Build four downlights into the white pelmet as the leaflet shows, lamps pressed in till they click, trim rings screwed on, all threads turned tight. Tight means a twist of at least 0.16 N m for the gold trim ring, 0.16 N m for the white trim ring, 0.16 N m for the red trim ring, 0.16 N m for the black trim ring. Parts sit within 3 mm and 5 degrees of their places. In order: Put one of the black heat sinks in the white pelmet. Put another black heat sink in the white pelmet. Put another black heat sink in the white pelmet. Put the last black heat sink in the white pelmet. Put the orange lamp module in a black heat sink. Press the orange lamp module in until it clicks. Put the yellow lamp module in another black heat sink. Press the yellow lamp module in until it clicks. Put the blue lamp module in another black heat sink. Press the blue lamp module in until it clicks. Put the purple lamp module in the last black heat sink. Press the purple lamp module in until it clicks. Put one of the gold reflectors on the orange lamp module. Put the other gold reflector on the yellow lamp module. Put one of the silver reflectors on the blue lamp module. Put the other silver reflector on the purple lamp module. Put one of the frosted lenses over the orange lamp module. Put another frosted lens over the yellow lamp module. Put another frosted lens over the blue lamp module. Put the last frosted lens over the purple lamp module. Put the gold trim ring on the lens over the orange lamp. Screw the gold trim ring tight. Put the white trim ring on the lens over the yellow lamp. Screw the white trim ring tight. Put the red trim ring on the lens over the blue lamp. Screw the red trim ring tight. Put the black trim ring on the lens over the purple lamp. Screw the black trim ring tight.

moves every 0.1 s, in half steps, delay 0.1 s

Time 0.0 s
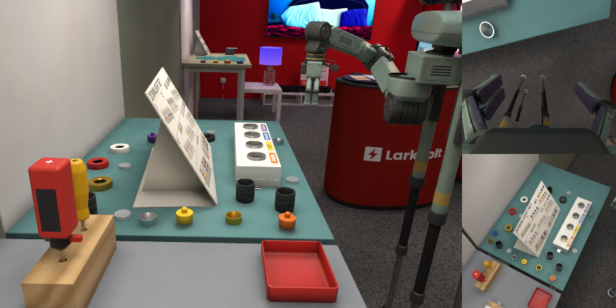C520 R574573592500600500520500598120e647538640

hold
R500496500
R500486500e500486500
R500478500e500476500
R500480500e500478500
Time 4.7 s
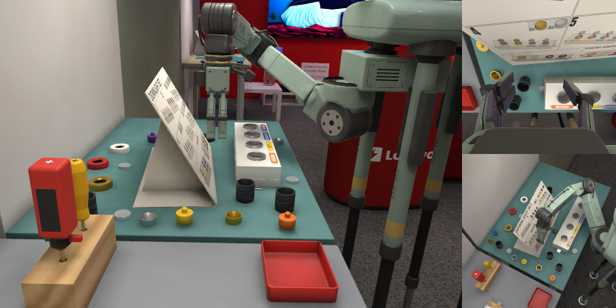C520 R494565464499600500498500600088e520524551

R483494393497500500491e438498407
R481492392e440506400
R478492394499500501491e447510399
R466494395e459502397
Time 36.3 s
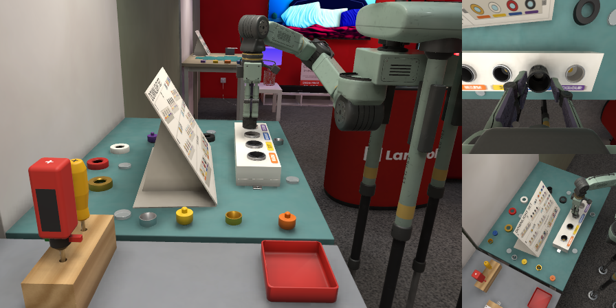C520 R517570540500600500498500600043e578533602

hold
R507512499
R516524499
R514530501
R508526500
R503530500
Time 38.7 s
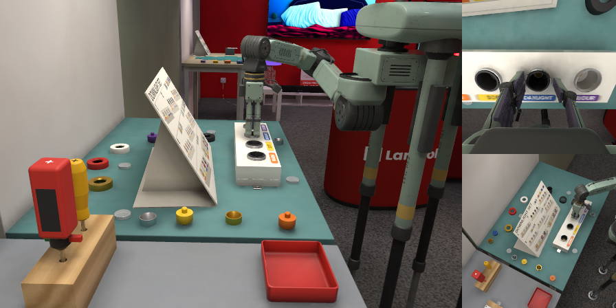C520 R518583541500600500498500600053e580541605

R440486542500500500503
R423492555e470502495
R411494563501500501504e465500492
R408494566e461500490
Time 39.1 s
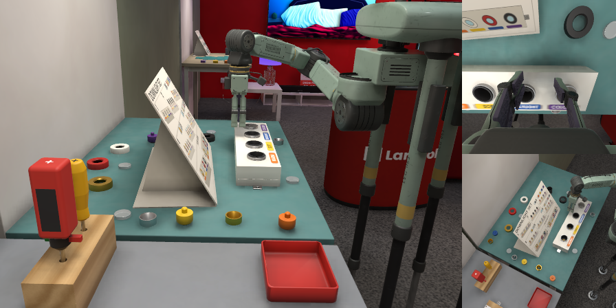C520 R505580550501600499498501600057e576541604

R407494564e458488484
R401494561e451484480
R402498556e440492477
R399500547501500501503e432500473
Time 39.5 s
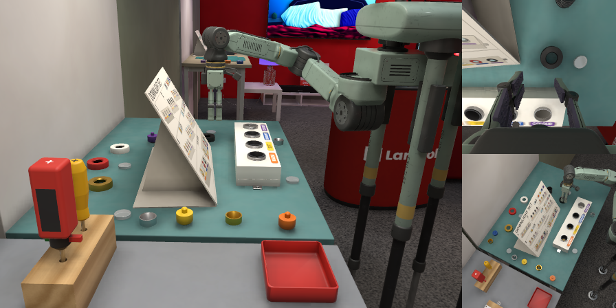C520 R486579563501600499498501600057e567539601

R394504541e425500466
R388506533
R390508526
R407508515
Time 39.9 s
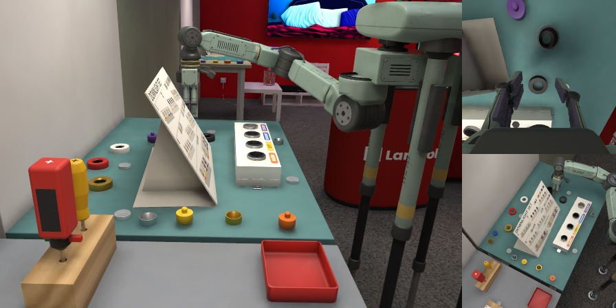C520 R464580571501600499498501600060e551540594

R429508509
R457504504
R476502503
R490502501
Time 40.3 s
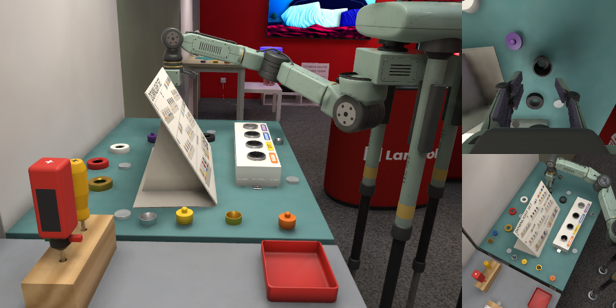C520 R451581573501600499498501600060e538541586

hold
R497500500
Re501492499
hold
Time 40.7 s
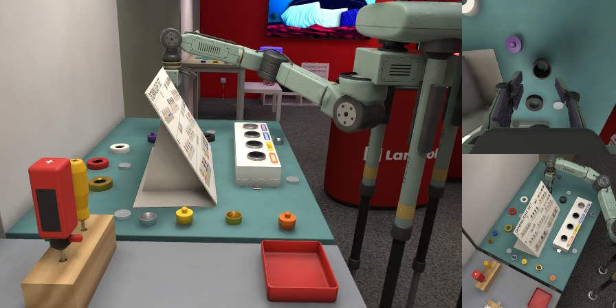C520 R450581573500600500498500600061e537542585

hold
hold
R493518504
R487536507
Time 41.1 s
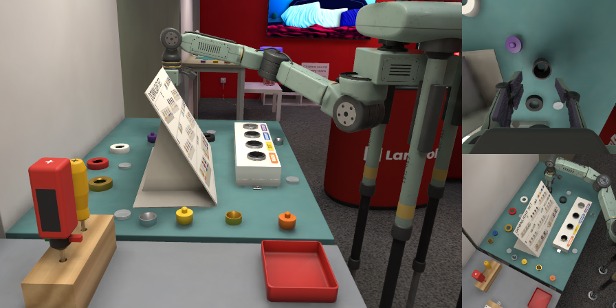C520 R450581573500600500498500600060e537541585

R486546508
R490542507
R494528503
R500516500
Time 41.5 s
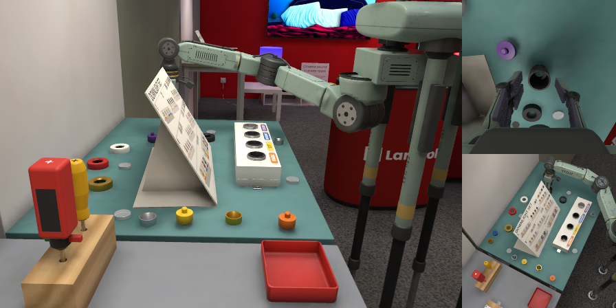C520 R448590574500600500498500600060e536545585

hold
hold
hold
R499500501500500500478
hold
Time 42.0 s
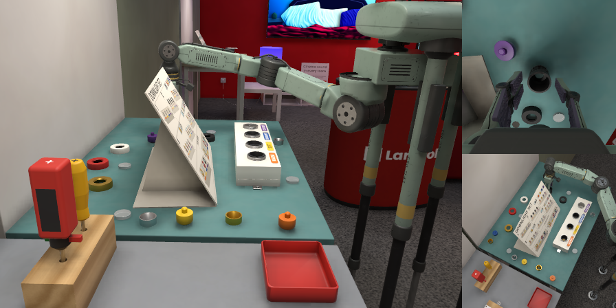C520 R448591574500600500498500600060e536546585

hold
hold
hold
hold
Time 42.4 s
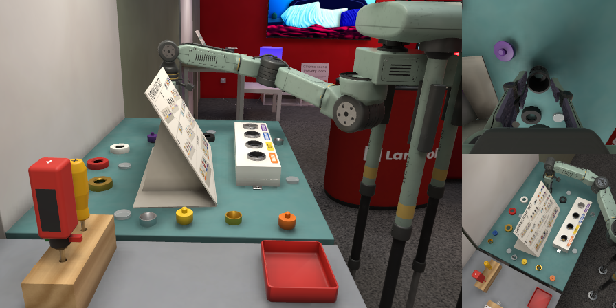C520 R448591574500600500498500600044e536546585

hold
R501500499500500500494
hold
R500502500
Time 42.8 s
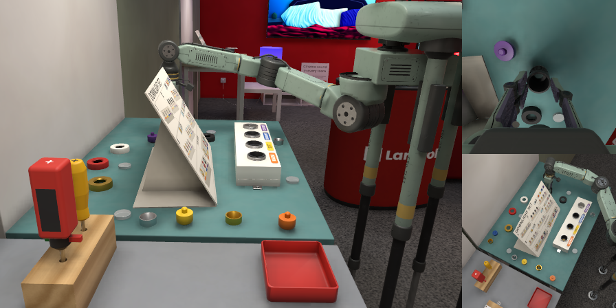C520 R448591574500600500498500600043e536546585

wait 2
R503484500
R510468499e508478500
R531456496e525470512
R555454492
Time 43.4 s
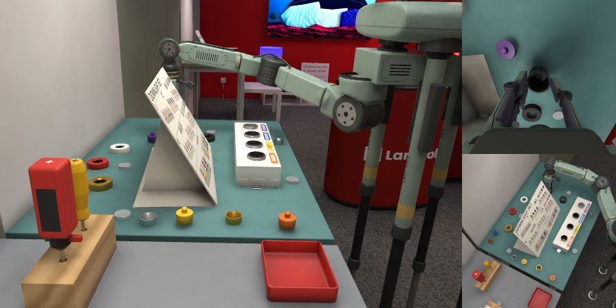C520 R448588574500600500498500600043e536545585

R578456490
R591460486
R601462485e582474541
R602464487
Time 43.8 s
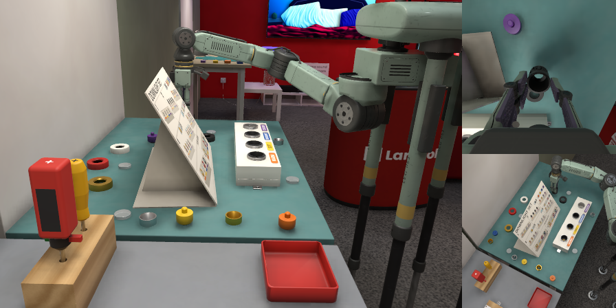C520 R463579572499600501498499600043e549540593

R602466487
R607470486
R605474484e581488523
R607478486e584488520
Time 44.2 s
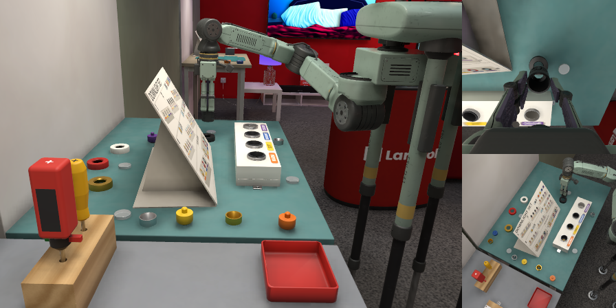C520 R484573569499600501498499600043e566536600

R607484486e584494517
R602492487e582502514
R590500488e575504510
R570502490e562492502
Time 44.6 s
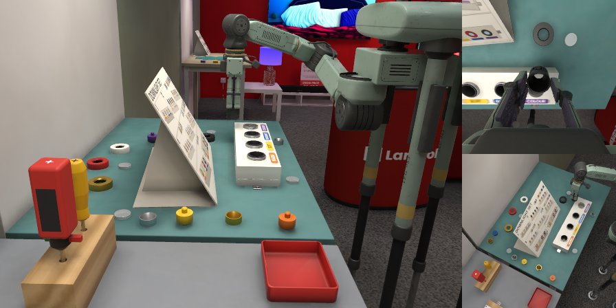C520 R506569566499600501498499600043e584535604

R543502493e545480496
R521502497e529478493
R510502499e514488495
hold
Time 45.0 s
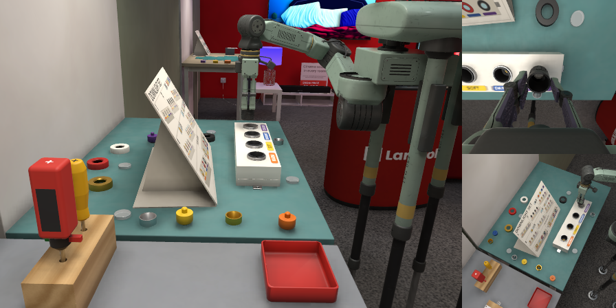C520 R516570565500600500498500600043e594532604

hold
hold
hold
R507512502
R514524501
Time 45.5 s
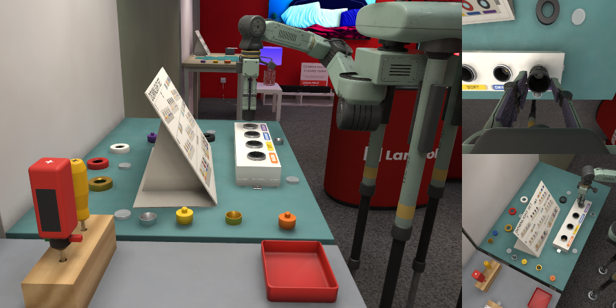C520 R516570565500600500498500600043e595532604

R513530502
R506528500
R501530499
R500532500
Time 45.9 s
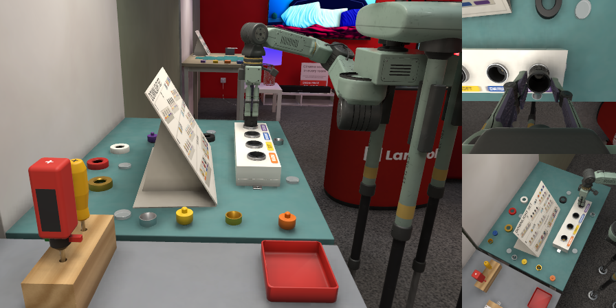C520 R519576565500600500498500600043e597535605

R500536500
R500536500e504514504
R500528500e504506502
R500518500
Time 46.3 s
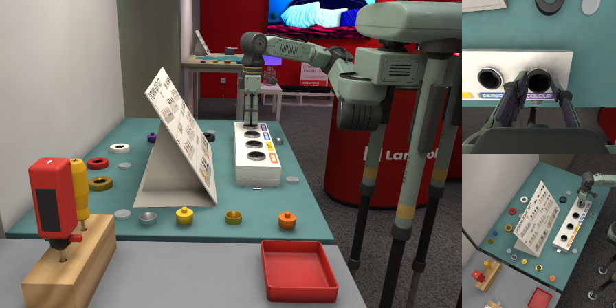C520 R518584565500600500498500600043e597539606

R501508501
hold
R500500500
hold
R500500500500500500510
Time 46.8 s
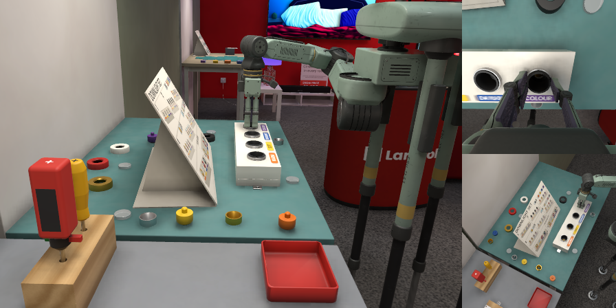C520 R519585565500600500498500600043e598540606

hold
hold
hold
hold
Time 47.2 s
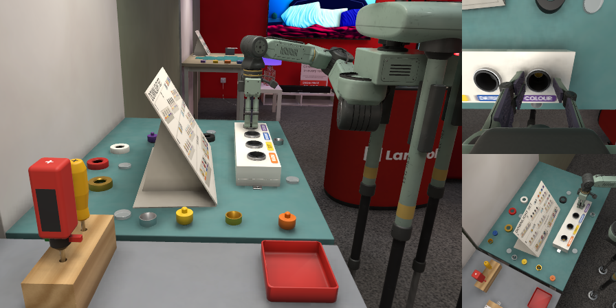C520 R519585565500600500498500600053e598540606

hold
R500486492
R501472477500500500497
R503470451
R506476427501500499494e468464489
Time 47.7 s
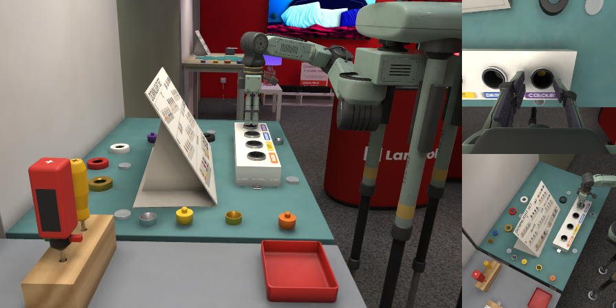C520 R519582562500600500498500600051e597538606

R508482403e455458484
R508484391500500500497e447454478
R510490381e429474482
R510492381e413488483
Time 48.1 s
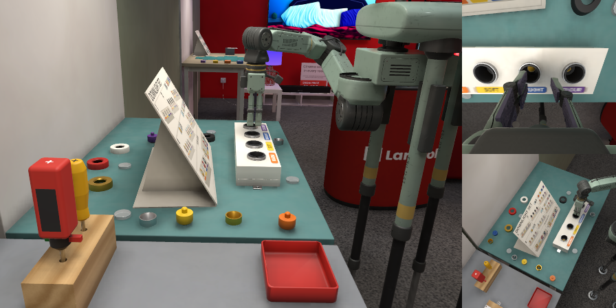C520 R520578542500600501498499600044e588530602

R511496386e400500481
R513498384499500499495e391500470
R513500384e383506462
R511500383497500500496e386498448
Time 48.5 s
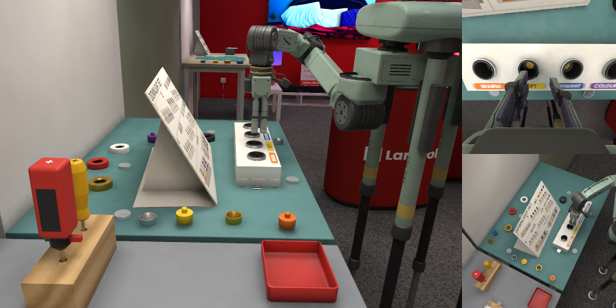C520 R523577518500600501498499600039e568528597

R513500384e388498435
R513500384e385504424
R513502382e379516411
R513502382500500500496e391508400
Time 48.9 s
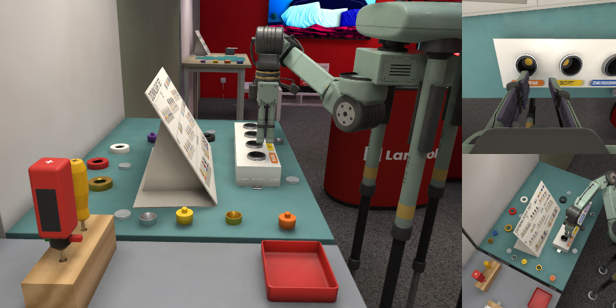C520 R526577494500600501498499600037e544527584

R513500382e401508390
R513500384499500501497e419504389
R511502386e426514385
R511504383497500500500e441508380
